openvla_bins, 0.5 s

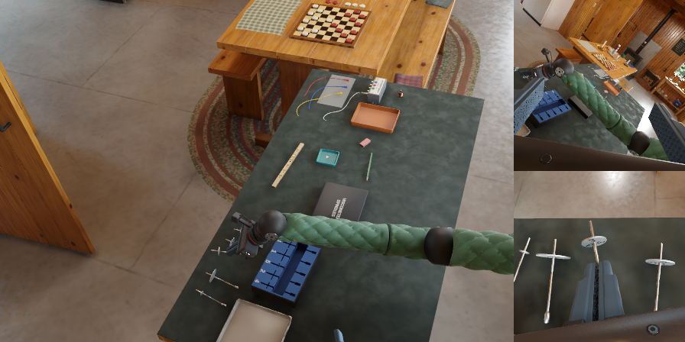R -83 256 1705, -62 46 64, 15 -73 67, 2. L 108 350 1071, -5 -67 74, 88 -38 -28, 110. Camera 1471, -9 -69 -72

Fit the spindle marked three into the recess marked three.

149 124 127 127 137 133 0 128 128 128 128 128 128 255
